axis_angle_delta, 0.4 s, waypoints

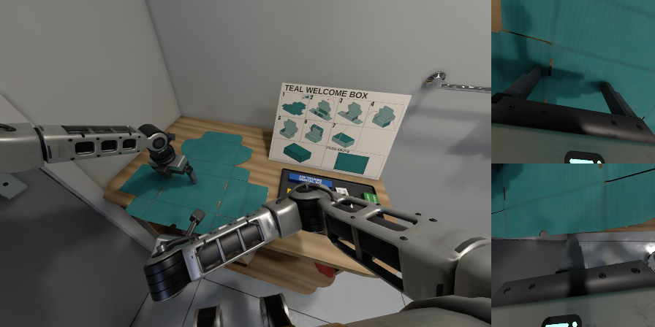R 311 127 7, 55 11 -83, -20 -94 -26, 0. L 538 178 16, 13 -5 -99, -35 -94 0, 110. Base. Head -8 46. Camera 118 -12 492, 69 -10 -72, -14 -99 0

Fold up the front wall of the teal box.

right position: 1.4 -0.1 -0.5; rotation: 0.10 0.70 -0.71 0.7; gripper: 0.0
left position: 0.0 0.0 -0.8; rotation: 0.43 -0.65 0.62 0.1; gripper: 11.0
base: 0.0 0.0 0.0
head: -0.1 -0.2
